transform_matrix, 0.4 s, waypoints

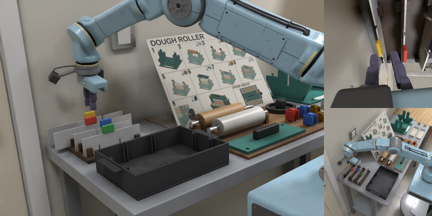R 707 278 969, 17 0 -99, -99 1 -17, 22. Camera -269 733 1231, 78 -57 -27, -60 -80 -6
matrix: -0.013 -0.986 0.167 0.707 -1.000 0.013 -0.002 0.278 0.000 -0.167 -0.986 0.969; gripper: 0.022

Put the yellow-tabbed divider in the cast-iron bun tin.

matrix: -0.013 -0.985 0.171 0.711 -1.000 0.013 -0.001 0.279 -0.002 -0.171 -0.985 0.965
